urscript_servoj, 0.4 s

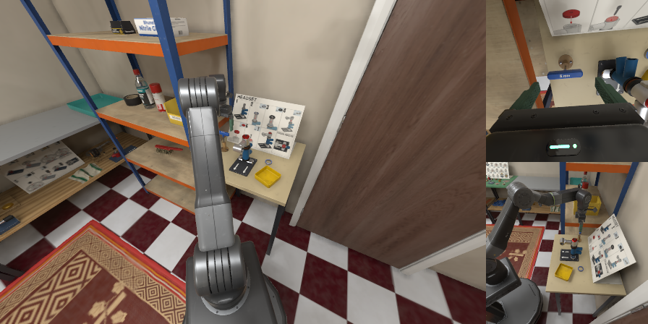R joints 4 52 41 0 87 37, 725 -121 168, 0 0 -100, -66 -75 0, 105. Torso joints 393. Base. Camera -79 -29 624, 72 -19 -67, -25 -97 0
servoj([0.0727, 0.8990, 0.7151, -0.0077, 1.5173, 0.6455])
rq_move(12)
set_torso([0.393])
set_base([0.000, 0.000, 0.0000])

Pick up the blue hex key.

servoj([0.0720, 0.9200, 0.7233, -0.0077, 1.4884, 0.6463])
set_base([0.000, 0.000, 0.0006])
